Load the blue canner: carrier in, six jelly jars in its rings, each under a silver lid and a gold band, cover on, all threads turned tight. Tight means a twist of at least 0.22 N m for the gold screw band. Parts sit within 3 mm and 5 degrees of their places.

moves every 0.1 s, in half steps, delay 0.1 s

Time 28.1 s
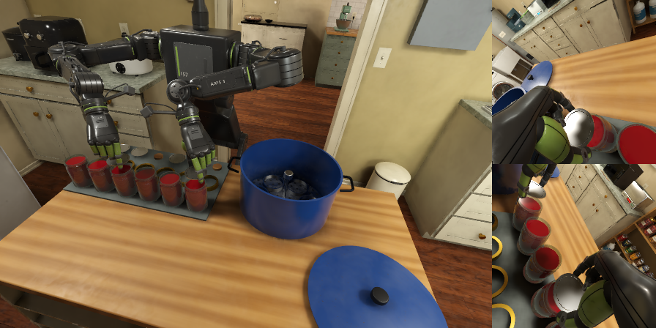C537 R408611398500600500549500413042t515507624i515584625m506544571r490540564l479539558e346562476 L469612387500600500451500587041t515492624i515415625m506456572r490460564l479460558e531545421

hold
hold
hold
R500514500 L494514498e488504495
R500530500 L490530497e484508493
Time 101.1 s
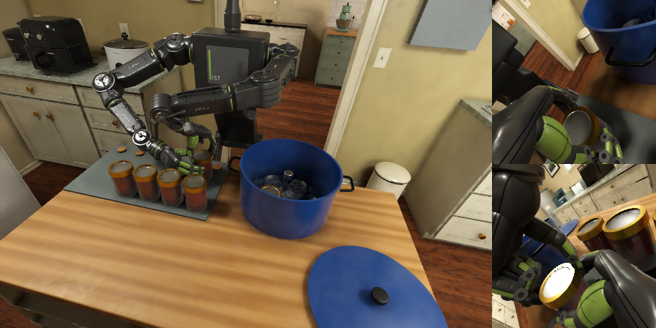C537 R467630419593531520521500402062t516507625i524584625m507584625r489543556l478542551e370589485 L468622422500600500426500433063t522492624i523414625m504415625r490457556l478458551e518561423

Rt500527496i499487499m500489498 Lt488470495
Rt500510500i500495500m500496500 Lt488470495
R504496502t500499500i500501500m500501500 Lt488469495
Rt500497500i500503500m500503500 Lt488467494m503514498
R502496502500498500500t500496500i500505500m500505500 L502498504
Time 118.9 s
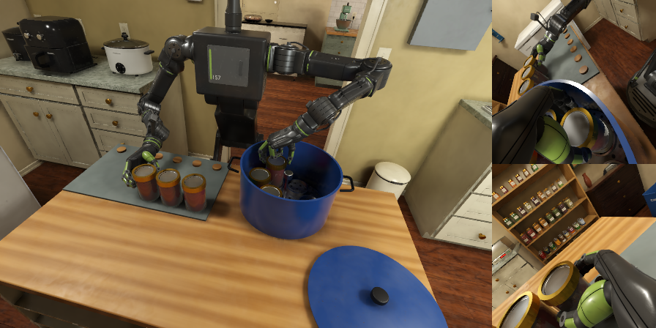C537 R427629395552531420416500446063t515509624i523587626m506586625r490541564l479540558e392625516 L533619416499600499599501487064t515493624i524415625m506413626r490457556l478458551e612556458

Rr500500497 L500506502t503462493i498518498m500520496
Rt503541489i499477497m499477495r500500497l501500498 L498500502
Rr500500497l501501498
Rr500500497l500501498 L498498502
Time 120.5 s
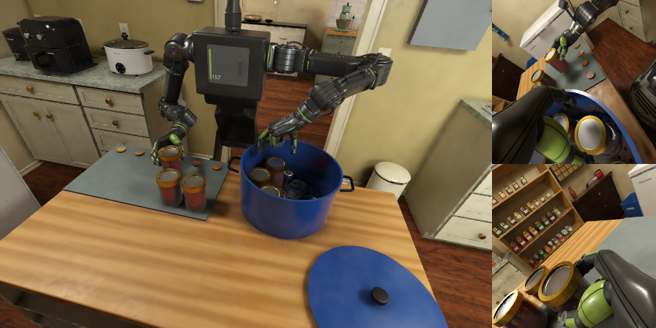C537 R444625418536532412408500462061t514509624i523585625m506585625r490543556l478542551e410631533 L532606416499600499600501492084t515503625i523404626m506404626r490460562l479461557e612554459

R583496515500532500500t505539491i499481498e592520460 L468444500500440498500r500500502
R569494511500526500500t505537492i499482498m499481496e576510461 L448470499500432498500r500500502
R557498510500522498500t505533494i499485499m499483497e576504475 L438484498500432500500r500500502
R547502509498518498500t505529495i499487499m500485497 L436492498500432500500
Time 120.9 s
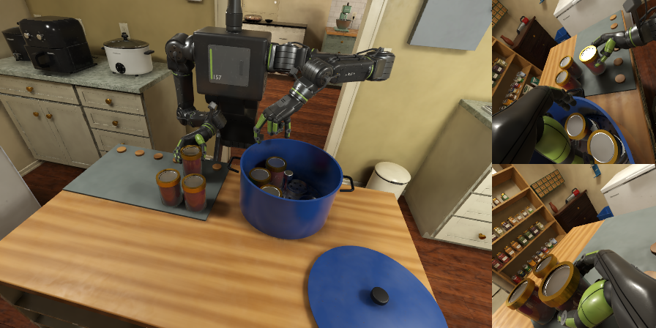C537 R461625421516531406401500484061t514509624i523585625m506585625r490543556l478542551e433637527 L525596415501600499593500536083t515502625i523404626m506405626r490460564l479461559e613550461

R537506508500512500500t504527496i500488499m500486498 L436496498500434500500
R528506506500510500500t504525497m500487498e527498484 L434496498500434500500
R518508505t503524497i500488500e507500482 L428496499500432502500
R506512502t503525497e493502486 L424498497498430502500
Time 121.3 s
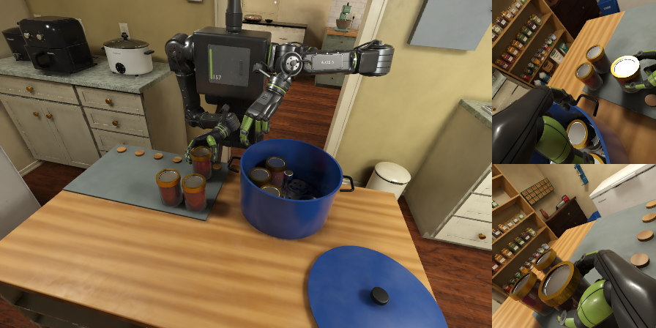C537 R469627422506531405400500493062t515509625i523585625m506585625r490543556l478542551e444636525 L511595415501600500566499575083t515502625i523404626m506405626r490460565l479461559e604543449

R498516502t504531495i499486499m500485497e487504491 L420498497498426502500
R496508504500500500500t504537492i499482498m500482496e492502495 L414504502498418500500
Rt505542489i499479497m500479495 L406510508498408500500
R498500502t504542490i499480498 L403522516498402500500
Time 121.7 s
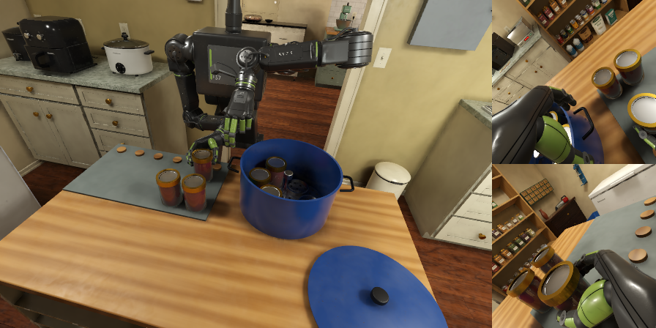C537 R469629422506531405400500494061t516509624i523585626m506585625r490543556l478542551e442637522 L494596414501600500515500599083t515502625i523404626m506405626r490460565l479461559e577533431

Rt504540491i499481498m500480496 L404536526498398500500e295512466
R498500502t503538492i499482498m499481496 L410546532498396500500e307514495
Rt502534493i499484498m499483496 L418550534496396502500e332530511
Rt502530495i499486499m499485498 L442558526496412502500e384572506
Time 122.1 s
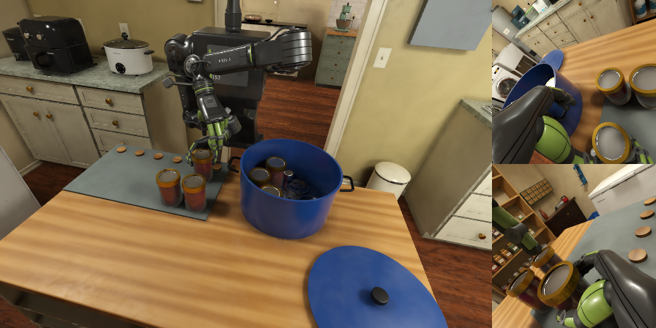C537 R469630422506531405400500494061t516509625i524585626m506585625r490543556l478542551e443637522 L474605419501600501443500582083t515502625i523404626m506405626r490460565l479461559e534534423

Rt501528496i499488499m500487498 L471568514498434500500e436604496
Rt501526496i499489499m500488498 L492564505500460500500e476596494
Rt501525497i499490499 L500544502e494558496
Rt501526496i499489499 L502520502498498502500e502524498
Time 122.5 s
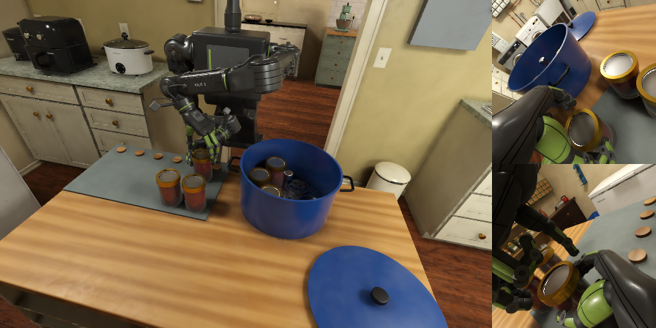C537 R469630422506531405400500494062t516509624i524585625m507585625r490543556l478542551e443637522 L468618422501600501414500550083t515502625i523404626m506405626r490460565l479461559e518552423

Rt501530495i499486499m499485497
Rt501533494i499485499m499484497 L500500502
Rt501534494i499484499m499483497 Lt500499500
hold
hold
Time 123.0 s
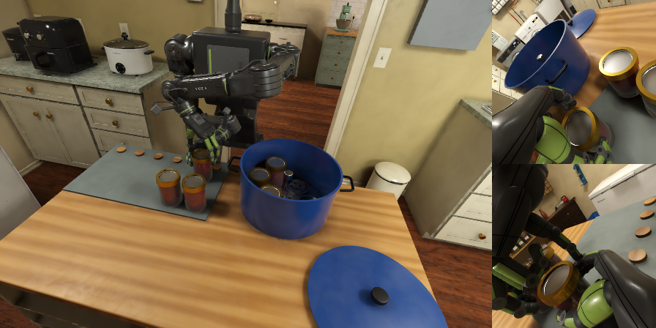C537 R469630422506531405400500494062t516509624i524585625m506585625r490543556l478542551e442637522 L468620422500600500414500551082t515502625i523404626m506405626r490460565l479461559e518555423

Lt501500500
L502500502
L504500502
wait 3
L498500502t500492500i500508500m500508500
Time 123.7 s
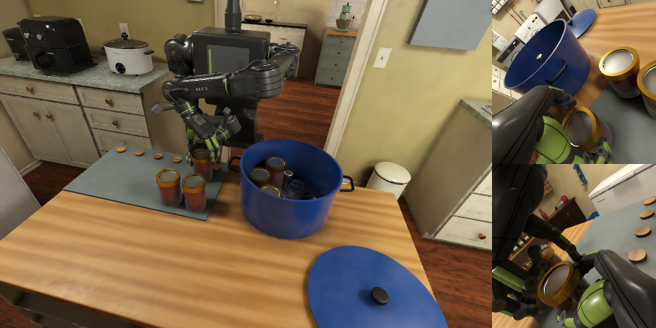C537 R469630422506531405400500494062t516509624i524585625m506585625r490543556l478542551e442637522 L469620422500600500414500551082t515502625i523404626m506405626r490460565l479461559e518555423

L496502502t500488500i500511500m500511500
Lt500489500i500511500m500511500
Lt500498500i500501500m500501499
Rt501533494i498485499m499484497 Lt501483499i500507500m500507498r500500499l500500499
R500498502500498500500 L500498502500504500500t502467496i499515500m500515497r500500497l501500497
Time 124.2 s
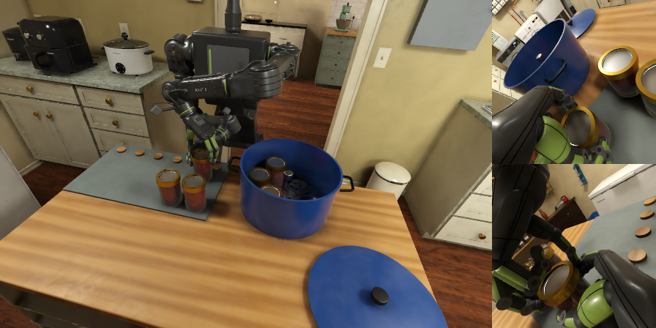C537 R469630422506531405400500494062t516509624i524585625m506585625r490543556l478542551e442637522 L468620422500600500414500551067t515494625i524412625m506412625r490460565l479461559e518555423

R500498500500492500500 L500498502500520500500t503459492i499520498m500519496e512514495
R498500500500486500500 L502500502500540500500t502460492i498520498m500519496r500500497l501499497e522518493
R496500500500478498500 L502502500500566498500t502458490i498523497m500522495r500500497e535512488
R496500500500470498500 L500502500500586498500l500500498
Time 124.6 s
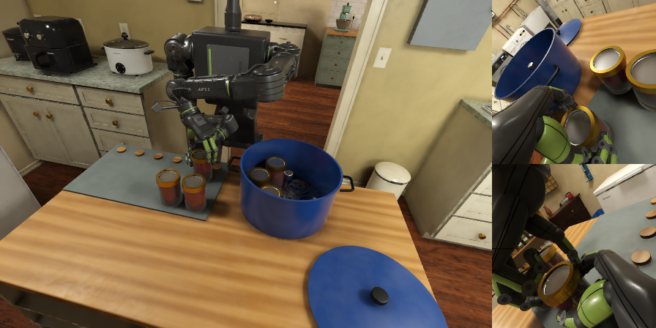C537 R468630422513531406401500487062t516509624i523585625m506585625r490543556l478542551e439637523 L468621422500600500426500568064t516492625i524413625m506414625r491460562l479460556e520557422

R496498500500466500500 L500502500500596500500t503458490r499500497l500500498
R496498498500464500500 L502502500500598500500
R496498498500464498500 L502502500500598498500t504462492i499520498m500519496r500499497l500499498
R496498498500466498500 L502502500502596498500t503467494i499517499m500516497l500499498e582472495
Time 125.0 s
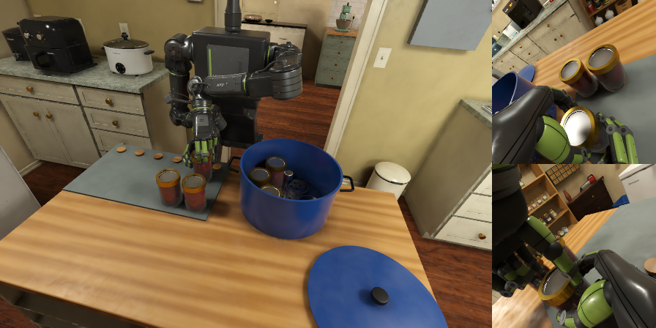C537 R468630422535531412407500463062t515509624i523585625m506585625r490543556l478542551e426636525 L468621422499600500487500599064t515492625i523414625m506414625r490460559l479460553e532554420

R498498498500466500500e419482489 L502504500502596498500
R498500498498464500500 L502504500500598500500t502467495r499499499l500499499
R498498498500464500500 L502504502502598500500t502467495i499516499m500515498e585484510
R498498498500466498500 L502504502502596500500r500499499
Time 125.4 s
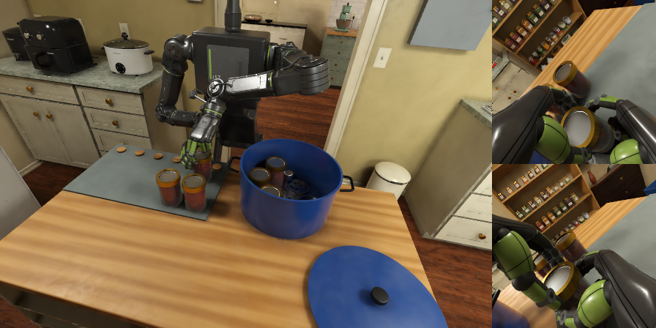C537 R467630422556531423419500441062t516509624i523586625m506585625r490543556l478542551e409633524 L468621422500600500556500583064t515493624i524414625m506414625r490459557l478459551e550549419

R500498498500468498500 L502504502502590500500r500498499e549474513
R500498498500472500500 L502506502502582500500
R500498496500474500500 L502504502502572500500t502465494i498517499m500516497
R500498496500478500500 L502504500502558500500t503462493i498518499m500517497
